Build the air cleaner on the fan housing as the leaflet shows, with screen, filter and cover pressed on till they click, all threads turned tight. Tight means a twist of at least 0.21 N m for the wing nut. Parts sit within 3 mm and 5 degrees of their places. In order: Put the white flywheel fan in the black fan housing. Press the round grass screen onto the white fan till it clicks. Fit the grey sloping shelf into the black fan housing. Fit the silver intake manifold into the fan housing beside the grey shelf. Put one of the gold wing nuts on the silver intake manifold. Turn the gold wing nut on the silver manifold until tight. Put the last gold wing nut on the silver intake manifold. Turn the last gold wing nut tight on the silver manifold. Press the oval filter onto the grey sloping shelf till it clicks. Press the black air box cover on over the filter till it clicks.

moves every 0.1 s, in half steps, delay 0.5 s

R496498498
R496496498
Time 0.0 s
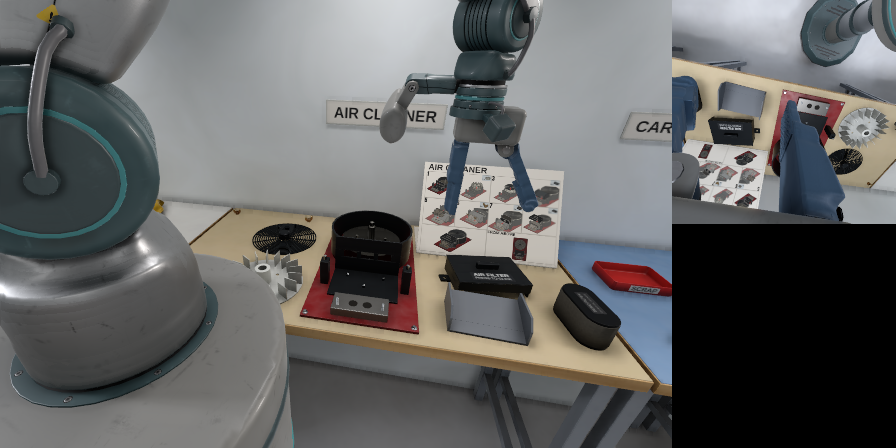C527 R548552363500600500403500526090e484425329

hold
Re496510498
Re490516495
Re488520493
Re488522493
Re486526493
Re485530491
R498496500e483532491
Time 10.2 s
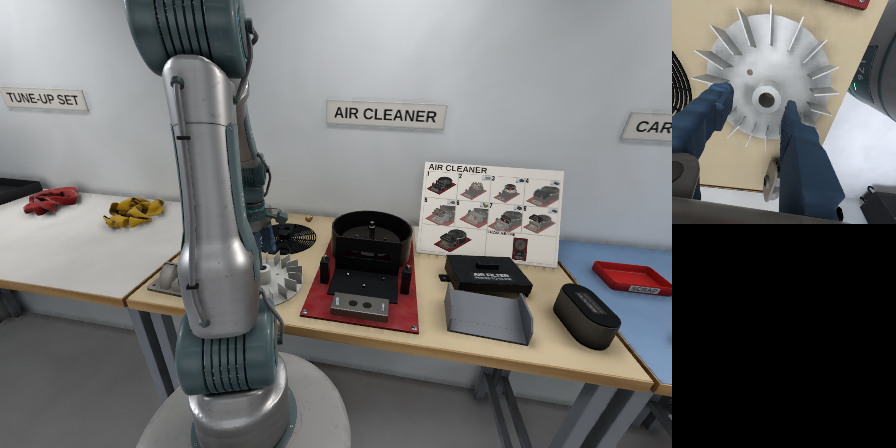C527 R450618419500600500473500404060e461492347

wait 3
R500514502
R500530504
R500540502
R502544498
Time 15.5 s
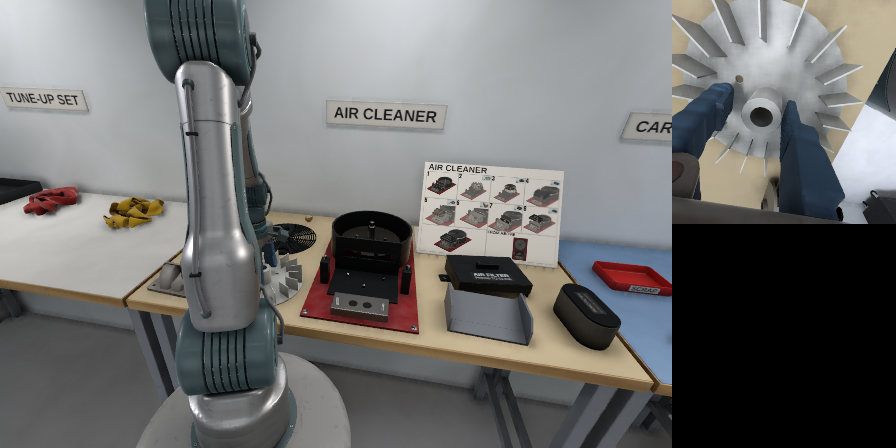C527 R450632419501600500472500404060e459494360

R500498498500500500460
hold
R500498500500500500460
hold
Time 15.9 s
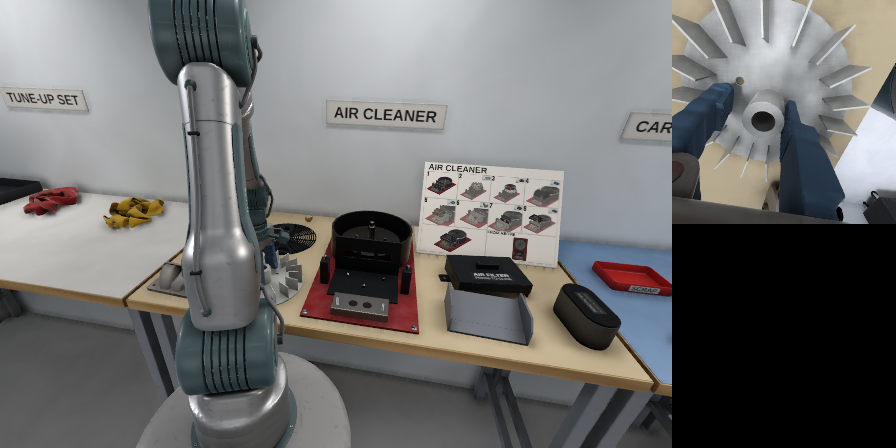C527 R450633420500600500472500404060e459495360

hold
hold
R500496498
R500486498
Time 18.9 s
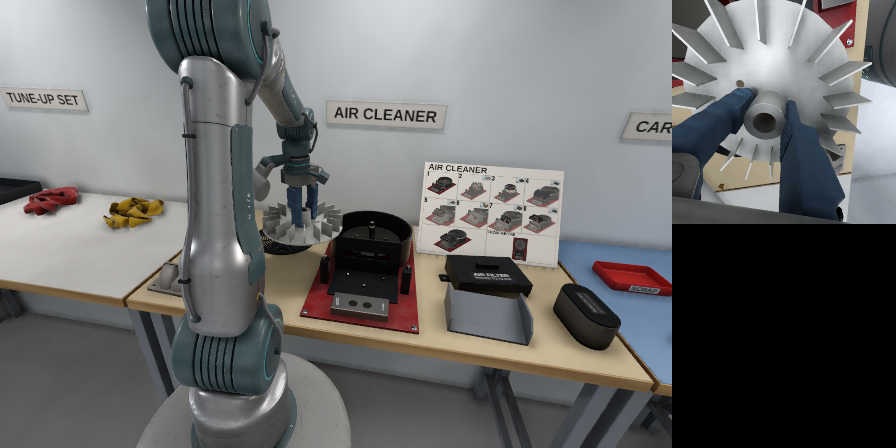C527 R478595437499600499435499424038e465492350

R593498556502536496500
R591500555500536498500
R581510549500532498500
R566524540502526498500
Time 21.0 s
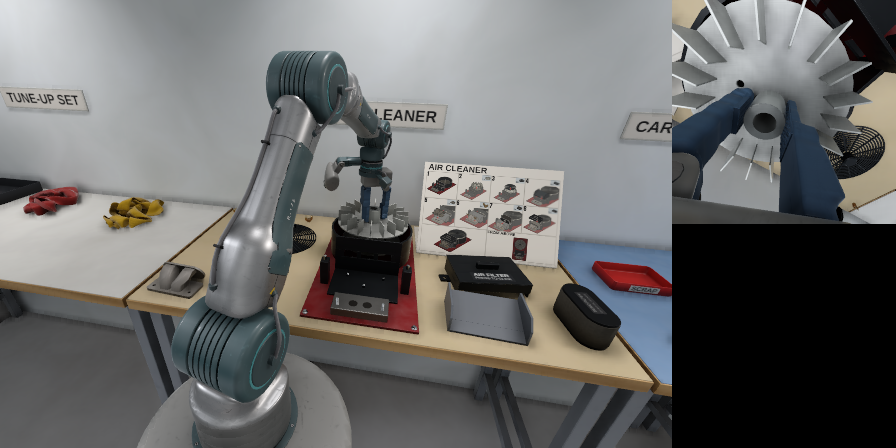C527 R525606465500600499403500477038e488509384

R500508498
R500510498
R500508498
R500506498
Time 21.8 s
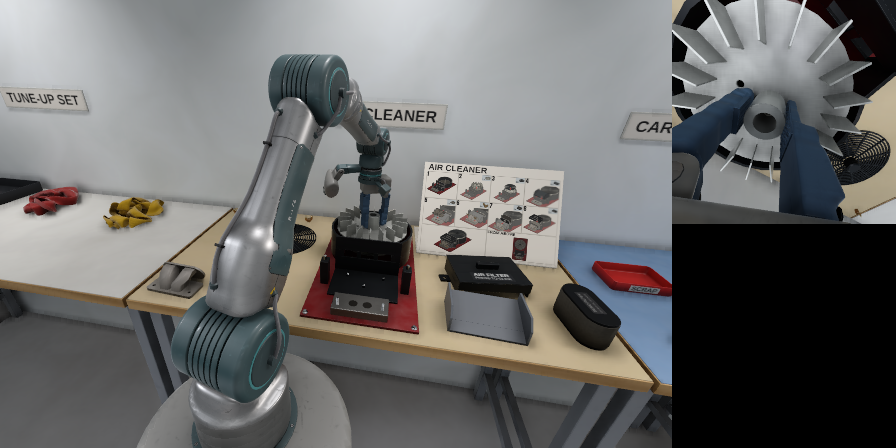C527 R525611465500600499403500477038e488510385

R500508498
R500508498
R500508498
R500506498
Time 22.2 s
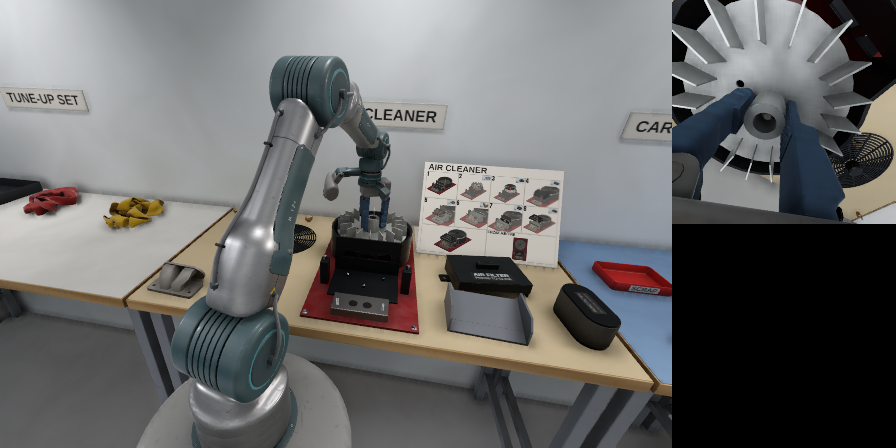C527 R525613465500600499403500477038e488510386

R500506498
R500508498
R500508498
R500506498
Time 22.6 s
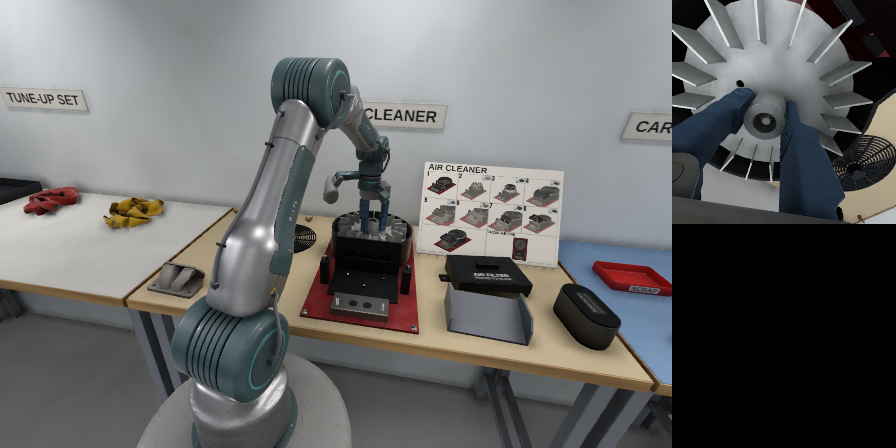C527 R525616465500600499403500477038e489511387

R500506498
R500508498
R500508498
R500510498
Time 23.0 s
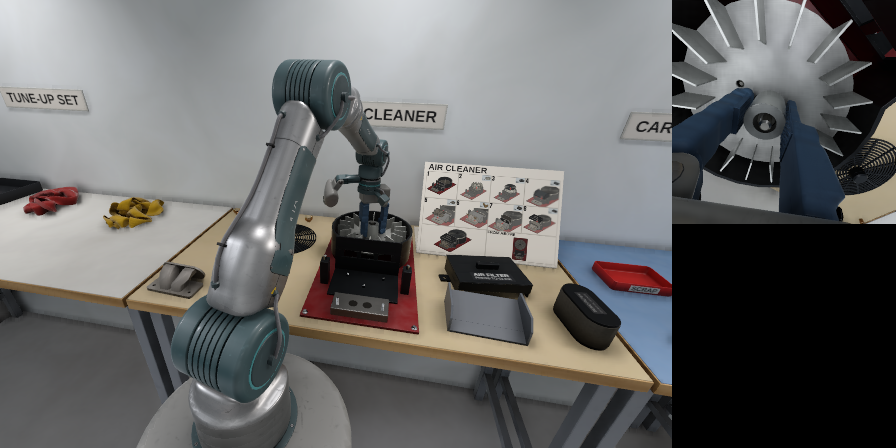C527 R525619465500600499403500477038e489512388

R500496498500500500500
hold
hold
hold
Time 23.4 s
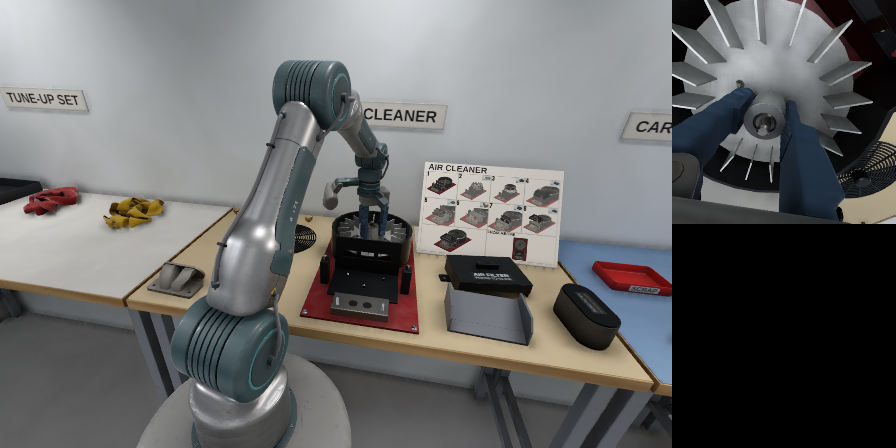C527 R525620465501600500403501478038e489512388

hold
R500496498500500500514
R498498498
hold
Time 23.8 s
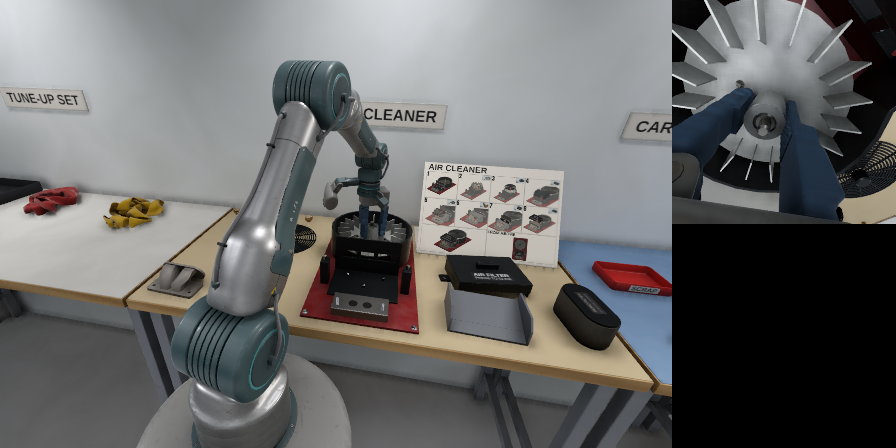C527 R525620465501600500402501478038e489512388

R494498496
R492498496
hold
hold
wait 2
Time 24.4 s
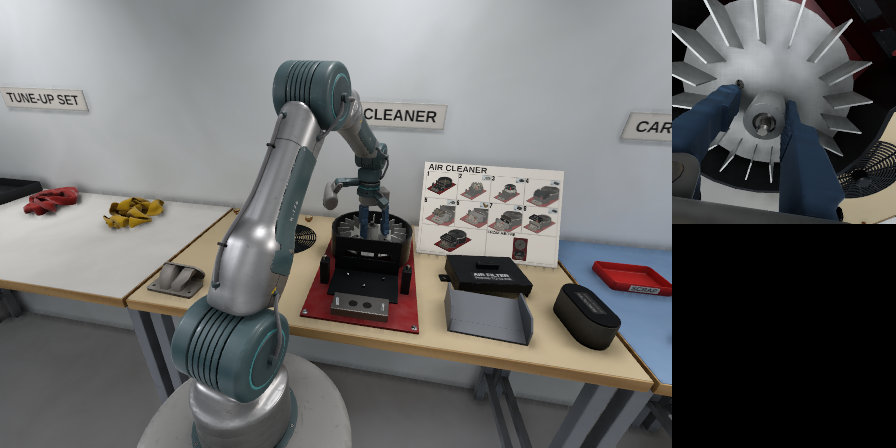C527 R525620465501600500402501478052e489512388

hold
R498496496
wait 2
R498496498
hold
R498494498
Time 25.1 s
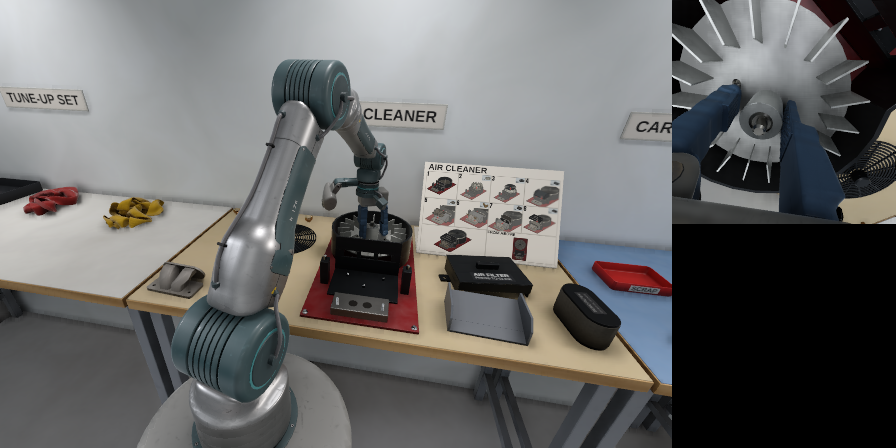C527 R524620464501600500402501478052e489511388

R498480498
R500462498
R500436498
R496422500500498500500
R467428508500494500500
R435450514500488500500
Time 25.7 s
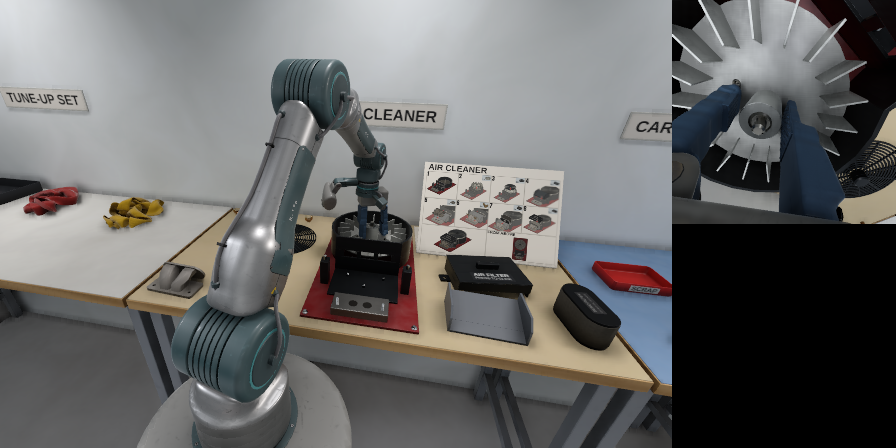C527 R524619464501600500402501478052e488511387

R408472523500484500500
R396490524500480500500
R390498526500480500500
R390498526500480502500
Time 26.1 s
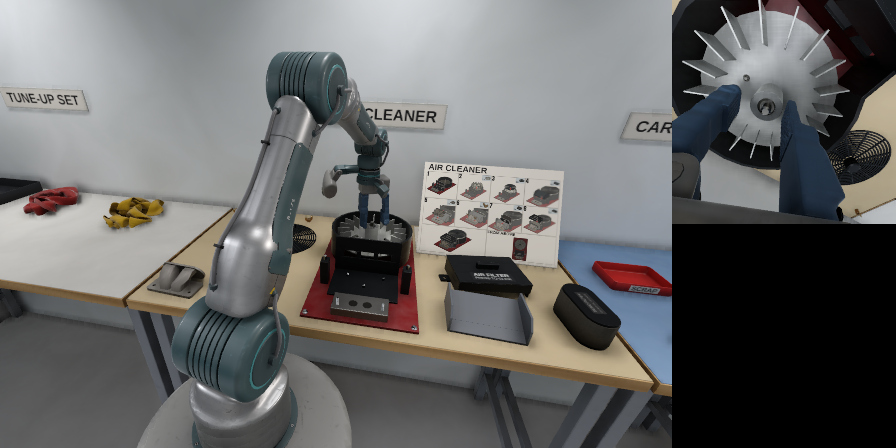C527 R523606465501600500403501477052e486508383

R390496526500480502500
R390498526500478502500
R390498526502478502500
R390500524502480502500
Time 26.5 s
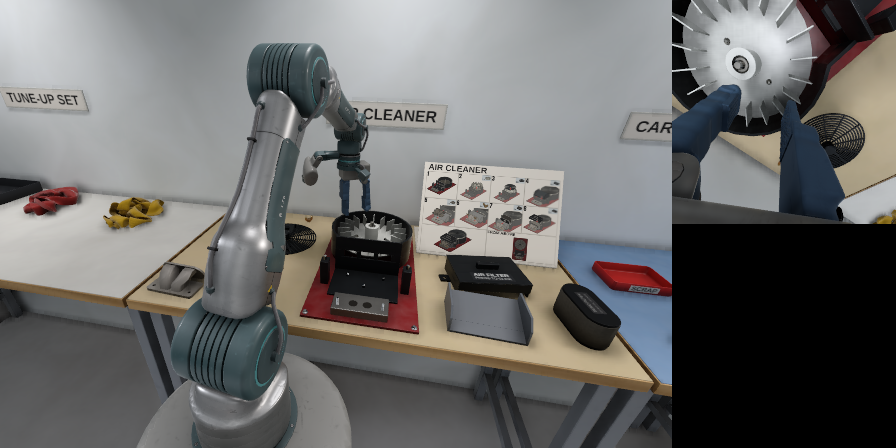C527 R504602470501600500406501465052e477506384

R394508524500482502500
R401522522500482502500
R423542517500486502500
R447554511502490500500
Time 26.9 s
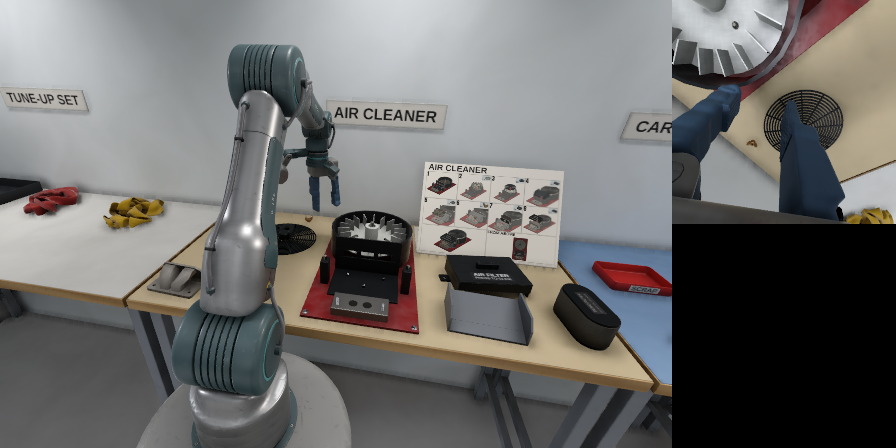C527 R481602476501600500413501451052e469507387

R470564504502494500500
R484566501
R494558500
R498542498
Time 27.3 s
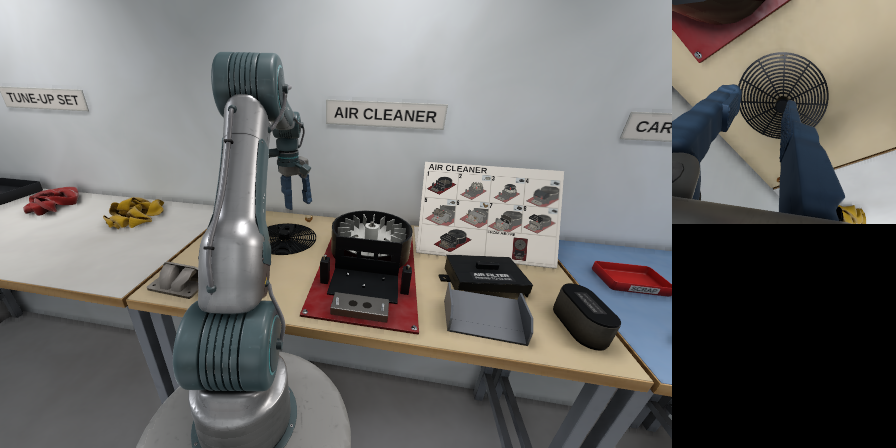C527 R462604481500600500419500441052e462510391

R500520496
R500504498
hold
hold
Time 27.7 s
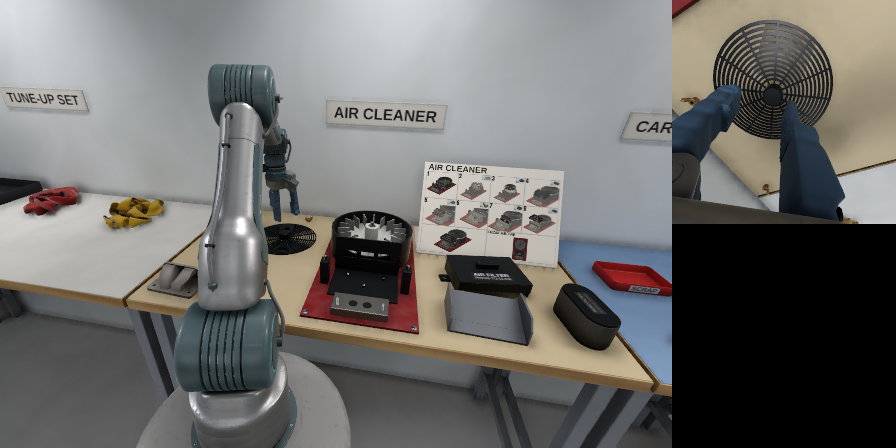C527 R454619484501600500422501437052e459515398

R498512500
R498526500
R498530500
R498526498
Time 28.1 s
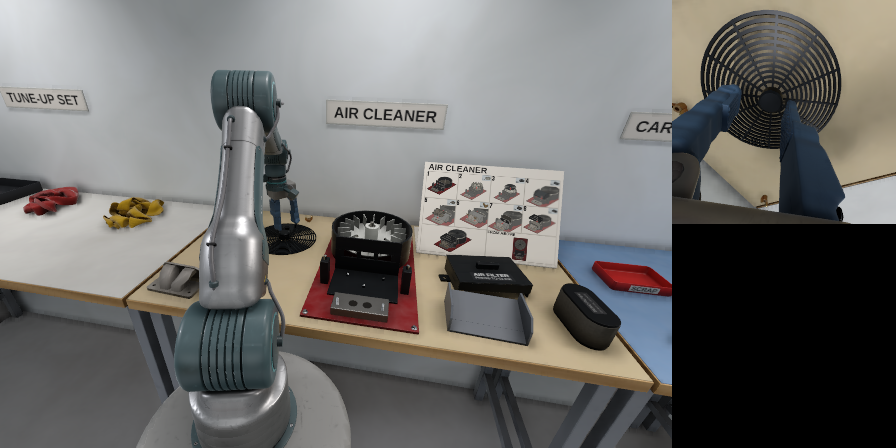C527 R454624484500600500422500437052e459516398

R498524498500500502500
R500522498
R502514500
R504506502
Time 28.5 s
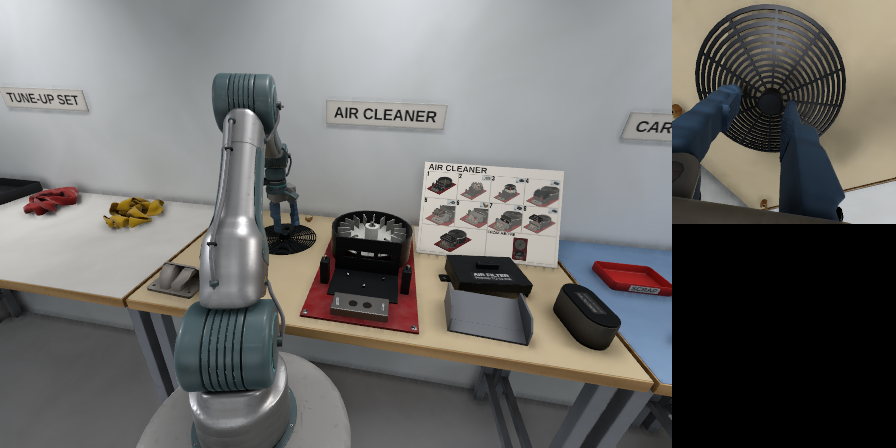C527 R453628484500600500422500437052e459518400

hold
hold
hold
R500498498500500498460
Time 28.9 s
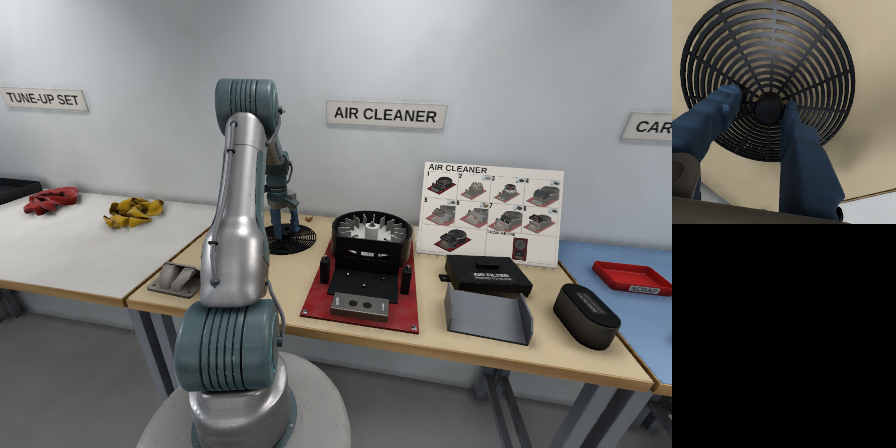C527 R453633484499600500422499437052e459520402

R500498498500500498460
R500498498500500500460
R500496496500500500460
R500496496500500500465
R498496498
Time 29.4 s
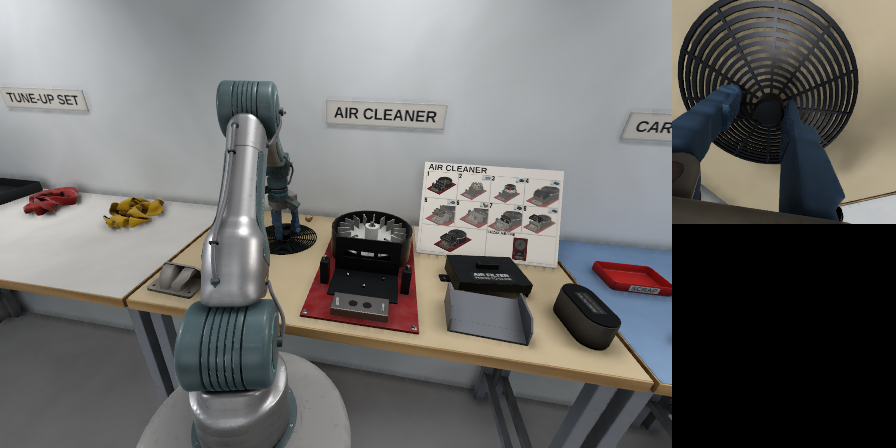C527 R454634485499600500422500437052e459520403

hold
hold
R498492498
R500482498
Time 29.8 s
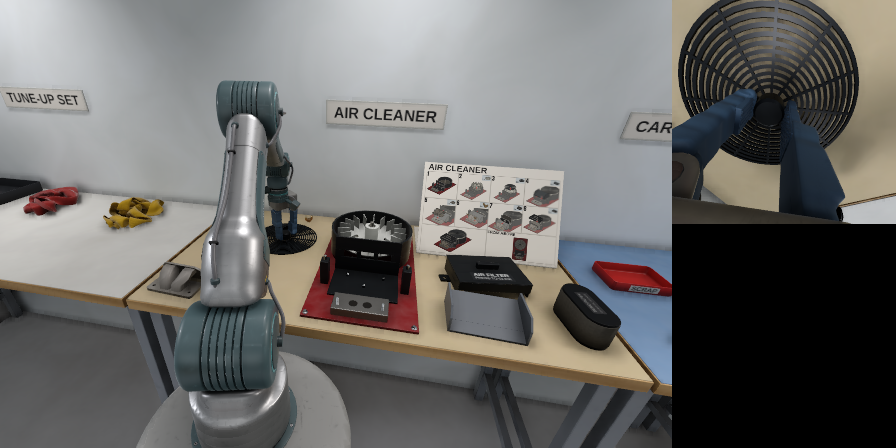C527 R454634485500600500422500437035e459520403

R500464498
R500446498
R498442498
R498454498
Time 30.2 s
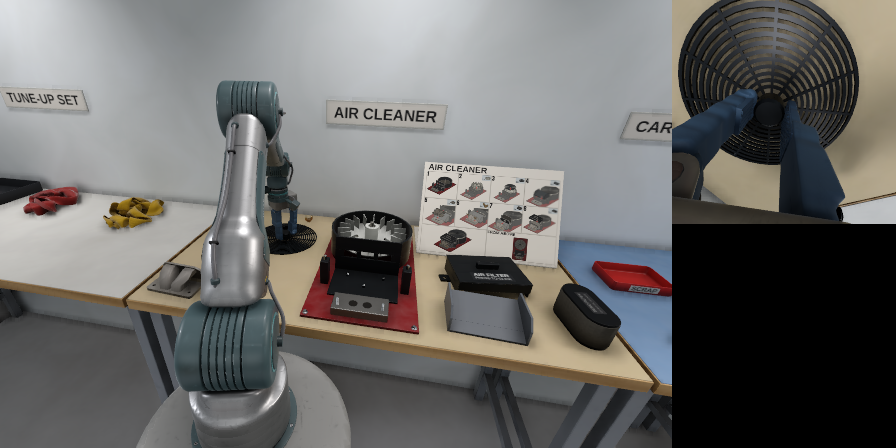C527 R454633485500600500422500437034e459520403

R498472498
R500488498
hold
hold
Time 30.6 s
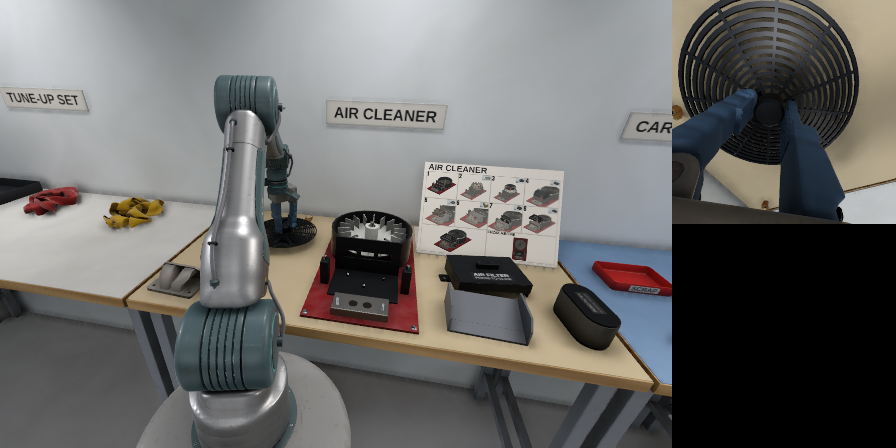C527 R454624485500600500422500437034e459517400

hold
R498480498
R500458496
R508428494500502500500
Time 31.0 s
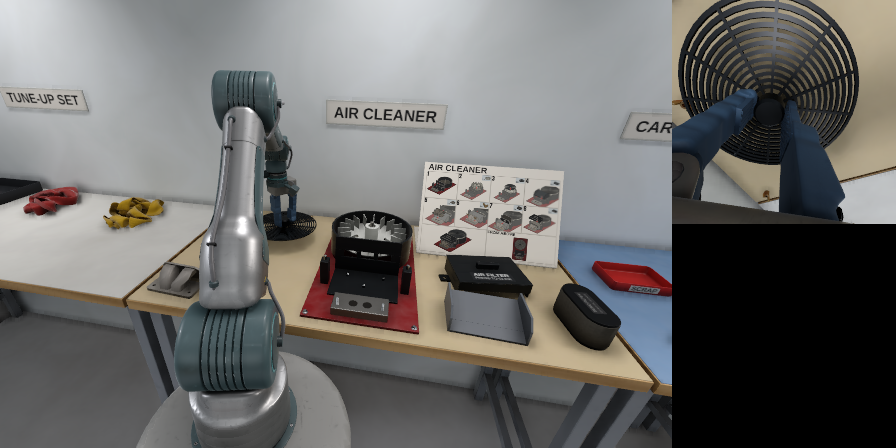C527 R454621485500600500422500437034e459516399

R523410491500506500500
R551414485500512500500
R579436479500518500500
R598464474500522500500
R606486470500522500500
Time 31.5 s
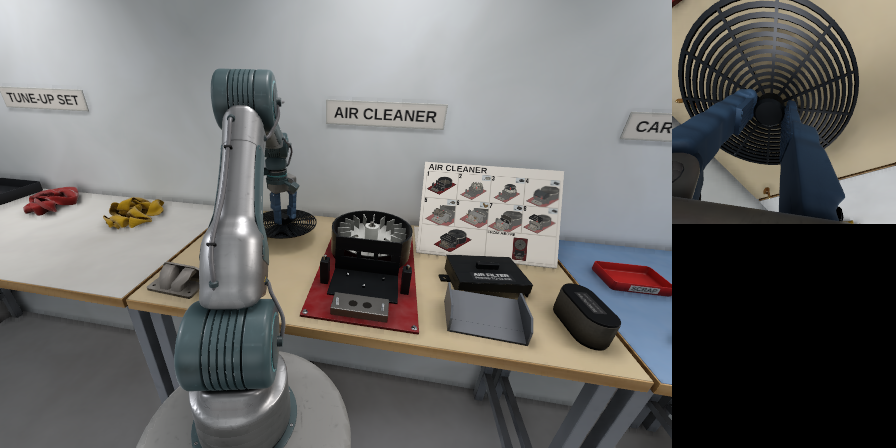C527 R454616484500600500422500437034e460514396

R608496468500522498500
R608498468500522498500
R608496468500522498500
R608498470500522498500
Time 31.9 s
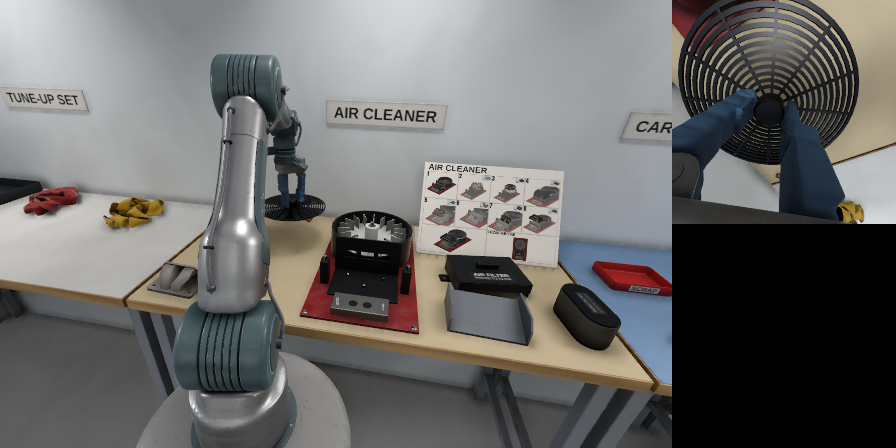C527 R467600481499600500416499445034e466509389

R608496470500522498500
R606496468498522498500
R606496468498522498500
R598500472500520498500
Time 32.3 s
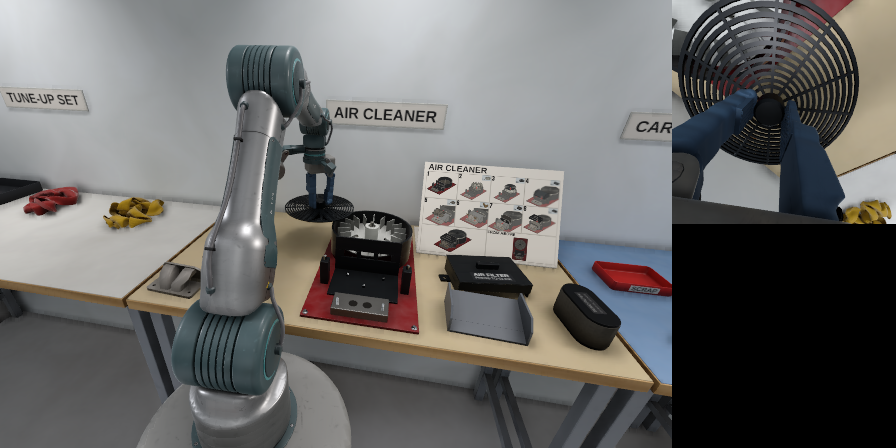C527 R490600475499600500409499460034e475507385

R567512480500514498500
R533522490500508498500
R508516496
R498504496
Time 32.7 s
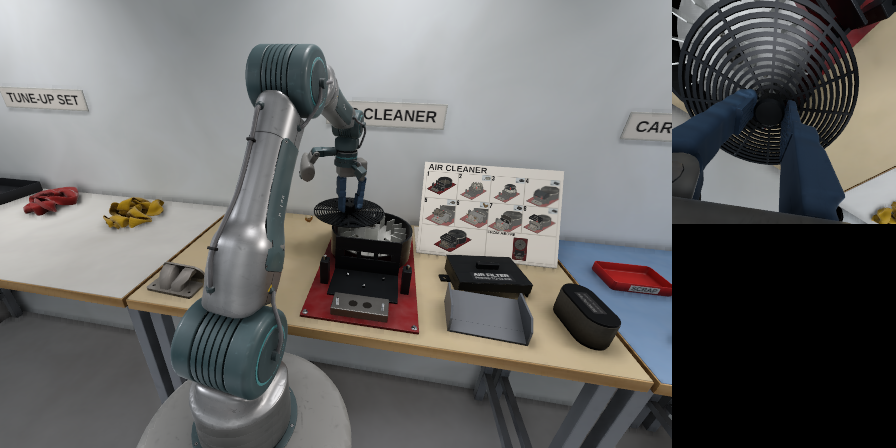C527 R510600469499600500404499473034e481507383

hold
R498496498
hold
R498502500
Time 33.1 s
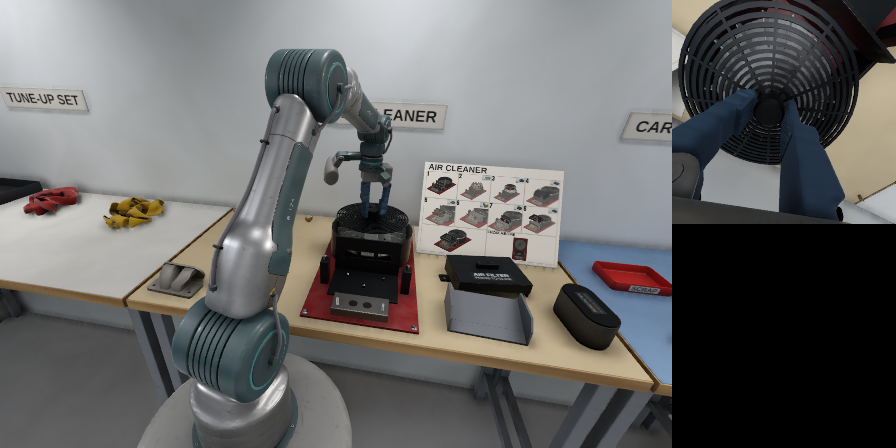C527 R525603465500600500401500484034e488509384

R498506500502500502500
R498508500
R500506498
R498508496
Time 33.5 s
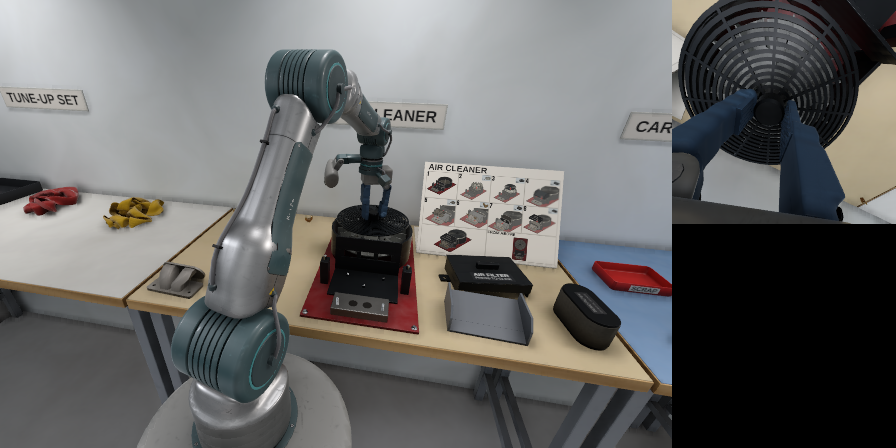C527 R525604465500600500401500484034e487508384

R498508496
R498510498
R500510500
R500508500
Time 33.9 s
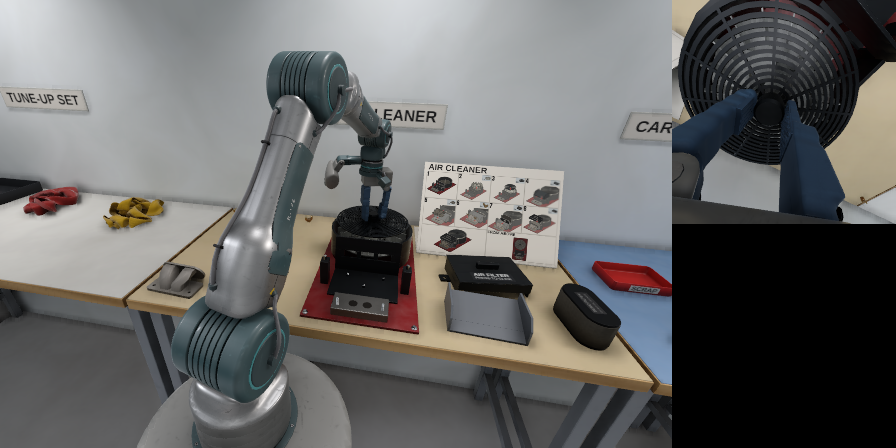C527 R525605466499600500401499484034e488509384

R500508500
R498508500
R498510500
R498516500
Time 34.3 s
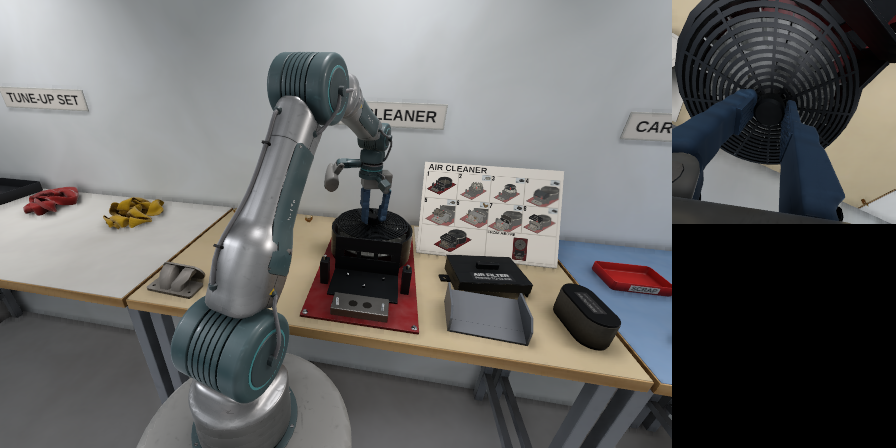C527 R525608465499600500401499484034e488509385

R498520500
R498524500
R498530500
R498534500
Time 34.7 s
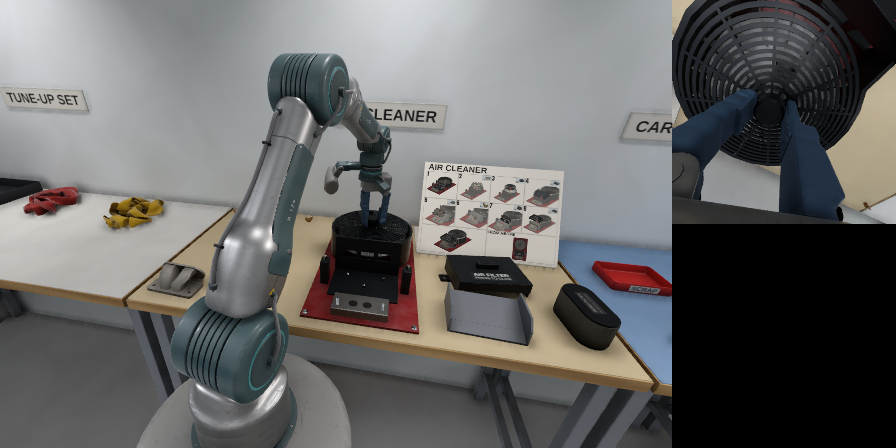C527 R525609465500600500401500484034e488510385

R498538500
R500498500500500502500
R500498502498500502500
hold
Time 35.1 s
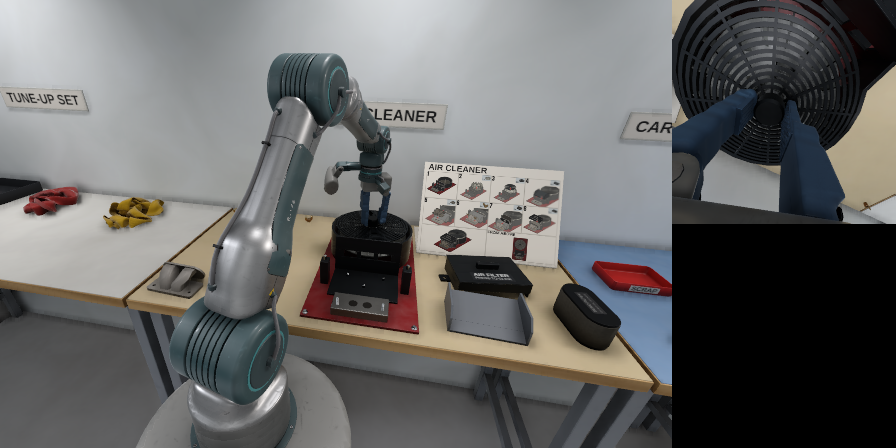C527 R525609465500600501401500484034e488510385

R500498502
hold
hold
R498494498500498502500
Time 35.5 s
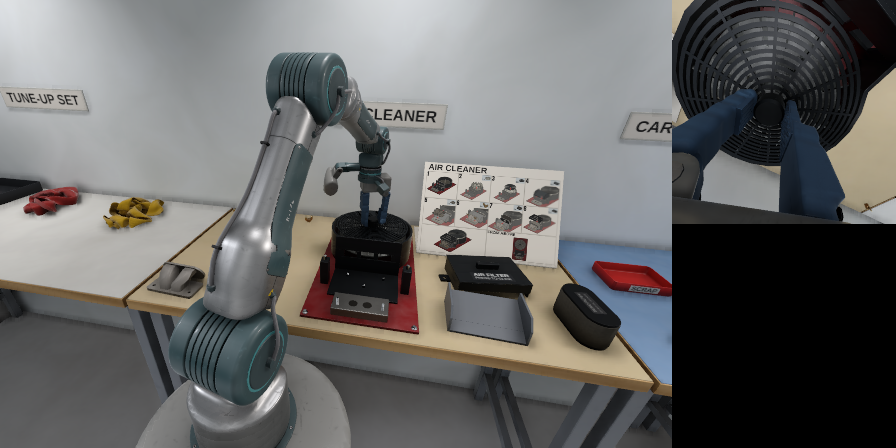C527 R525609465501600501401501484034e488509385

R496492496
hold
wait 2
R496494496500500502512
hold
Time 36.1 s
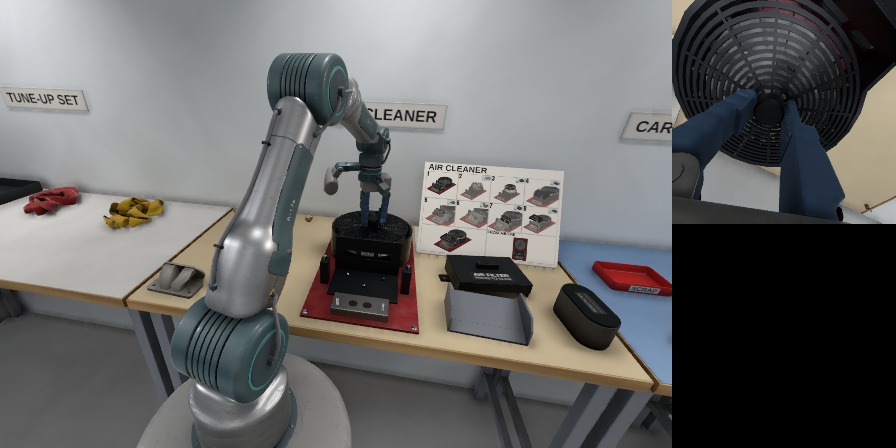C527 R525609465500600500401500484034e488509385

R494496496
R492496496
hold
hold
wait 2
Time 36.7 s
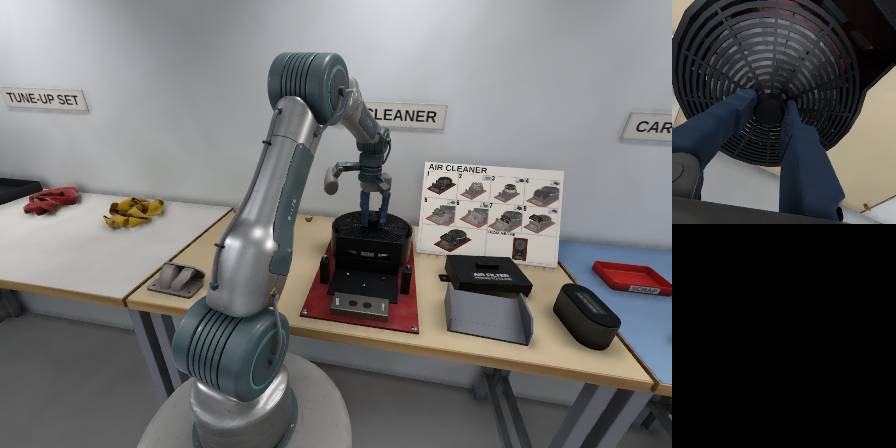C527 R525609465500600500401500484039e488509384

hold
hold
R498480498
R500462494500500498469
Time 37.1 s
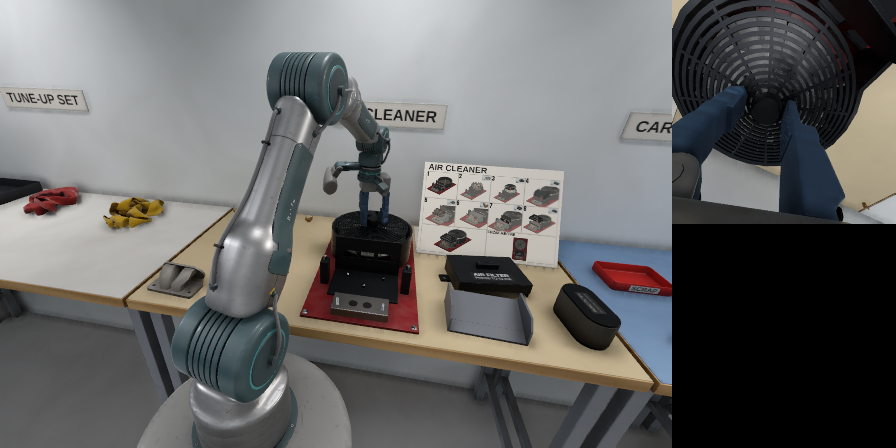C527 R524609465499600500401499484046e488509385

R513450479500502498500
R528452460500506500500
R548468435502512500500
R559488417500516500500
R565496410500516500500
R567498410500516500500
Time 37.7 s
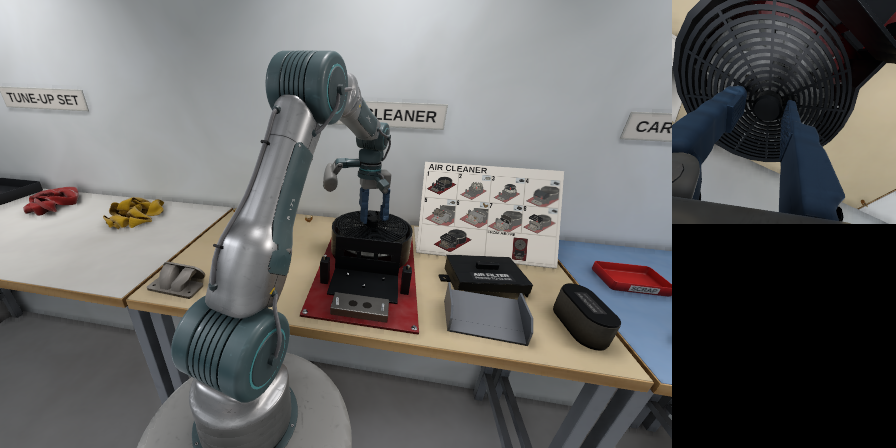C527 R524604464500600500401500484046e487507382

R568498408498516500500
R566498408498518498500
R565496410498518498500
R566496408500516500500
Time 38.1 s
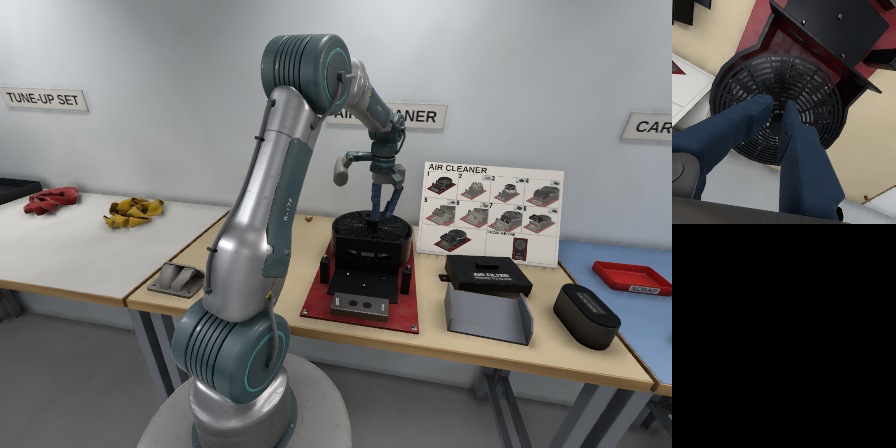C527 R535599450500600500400500493015e489503372

R568498408500516500500
R567500410498516498500
R561512417498516498500
R555526425498514500500
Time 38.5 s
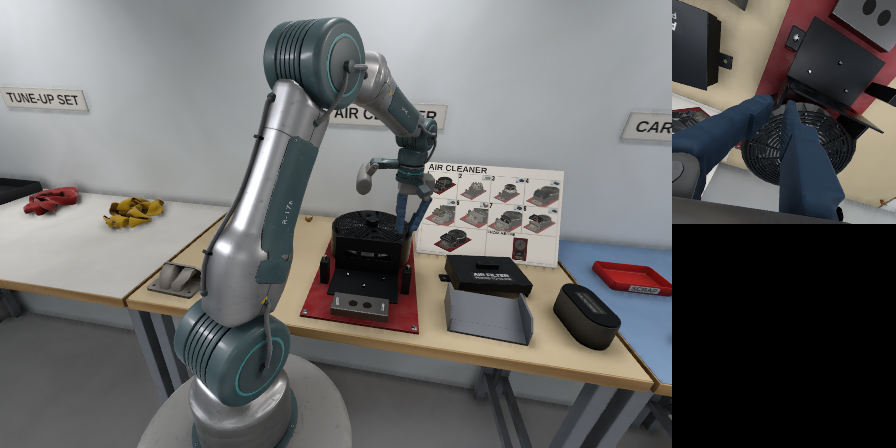C527 R549599431500600501400500506015e492500363

R537544446498510500500
R522556469
R507554486
R500542494500500498500
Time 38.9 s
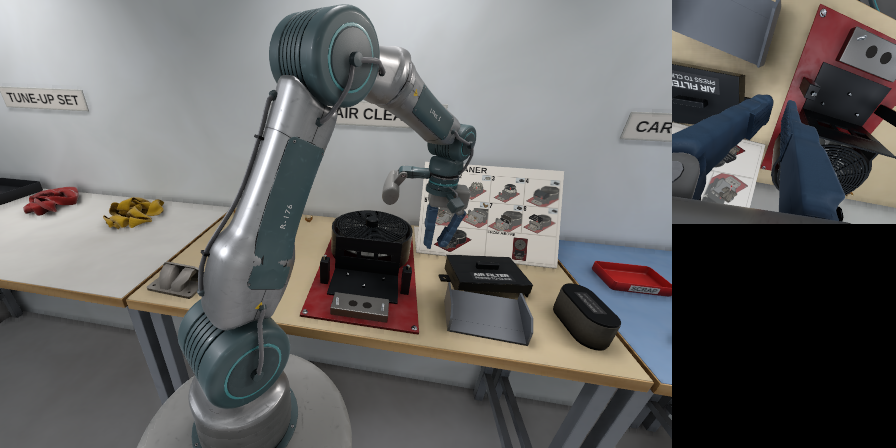C527 R562599415499600501401499516015e495499358

R498522498
hold
hold
hold
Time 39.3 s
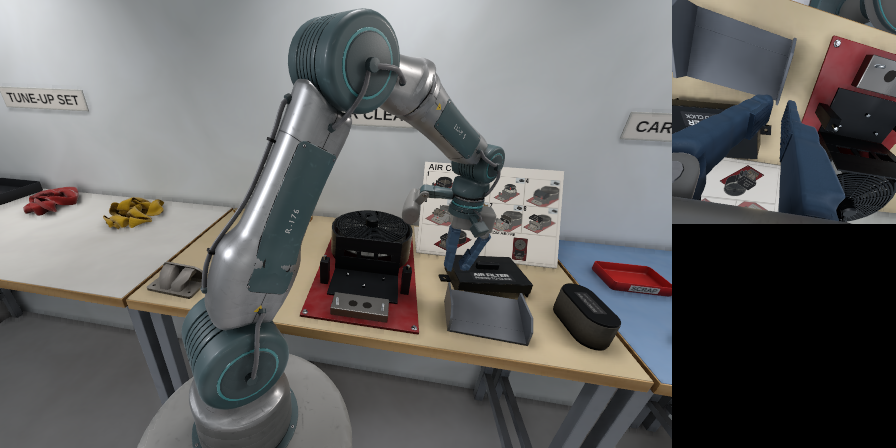C527 R571610403499600500403499523015e502501357

R498512498500502500500
R496526498
R496534498
R498534498
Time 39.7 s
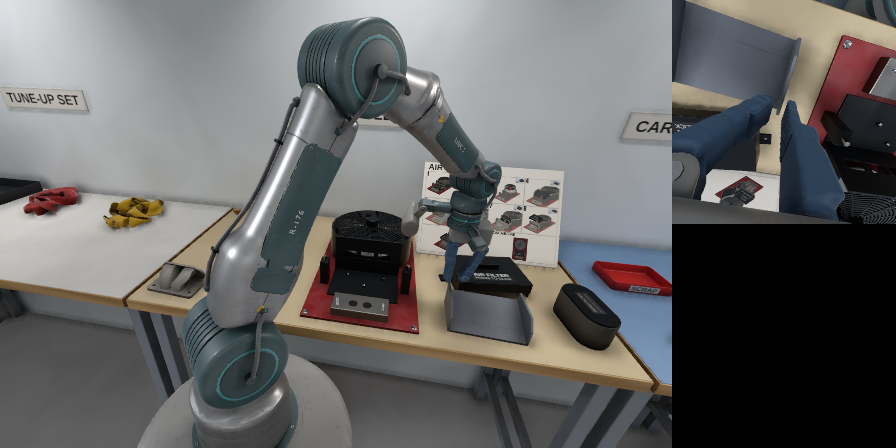C527 R571614403500600500403500523015e503502357

R498534496
R500532496
R502522496
R504508496
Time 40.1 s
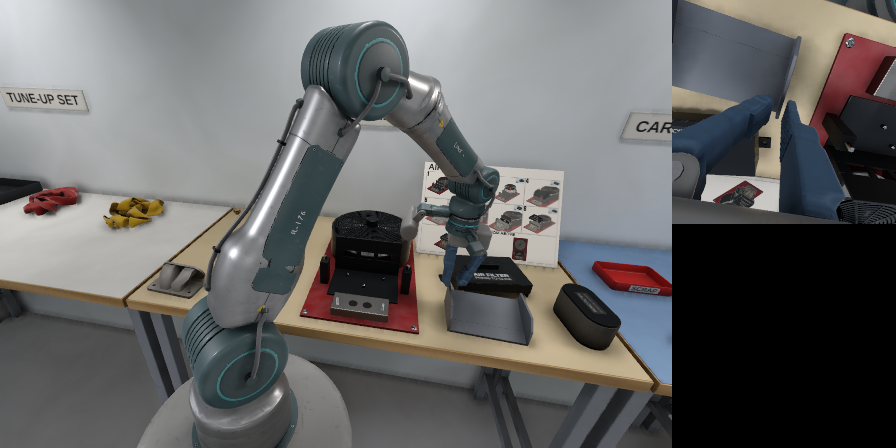C527 R570618403500600500403500524015e504503358

R502500496
R500498498
R500498498500500498485
hold
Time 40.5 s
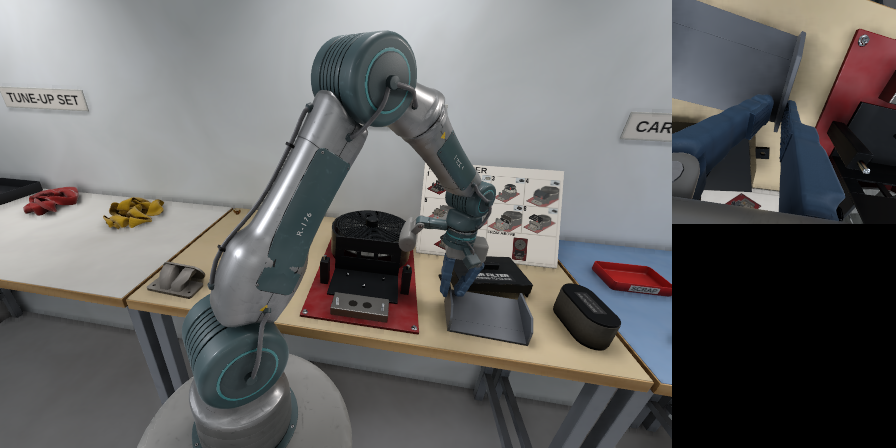C527 R571626403500600500403500524015e507505360

hold
hold
hold
hold
